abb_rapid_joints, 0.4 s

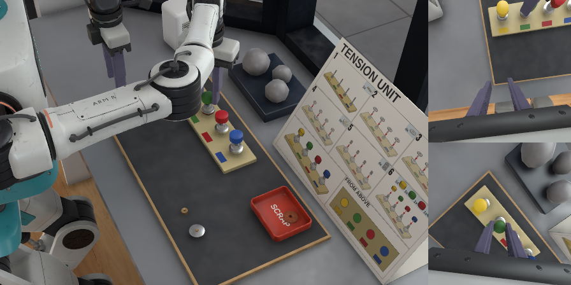R joints 88 -7 -96 57 -88 84 -165, 500 82 82, 0 1 -100, 76 -64 -1, 29. L joints 99 48 -99 136 -88 84 -84, 304 160 124, 0 0 -100, 14 -99 0, 42. Torso joints 287. Base. Camera 164 -927 1066, 22 64 -73, 95 -32 1
T_ROB_R: MoveAbsJ [87.9,-7.5,-95.6,57.1,-88.4,84.1,-165.3], vmax, fine, tool0;
T_ROB_R: g_MoveTo 28.9;
T_ROB_L: MoveAbsJ [98.9,47.7,-99.0,136.0,-87.8,84.0,-84.1], vmax, fine, tool0;
T_ROB_L: g_MoveTo 42.0;
Set_torso [287.4];
Set_base [0.0,0.0,0.0];

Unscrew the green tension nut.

T_ROB_R: MoveAbsJ [88.0,-7.4,-95.8,57.1,-88.3,83.9,-122.0], vmax, fine, tool0;
T_ROB_R: g_MoveTo 63.5;
